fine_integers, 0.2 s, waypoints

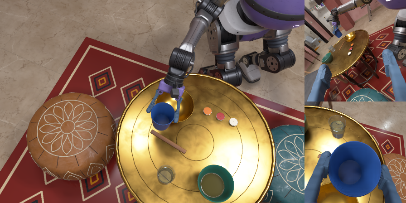R 325 -686 691, 53 -47 -70, -67 -75 0, 89. L 425 89 762, -36 -90 -24, -83 43 -35, 100. Camera 642 -883 1572, -39 18 -90, 35 94 4
32504,-68631,69133,24934,-9492,10418,8922,42458,8923,76228,7815,-17949,10696,10000

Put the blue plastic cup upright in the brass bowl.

29377,-64520,68663,24973,-9479,10409,8600,42455,8929,76223,7821,-17950,10698,10000
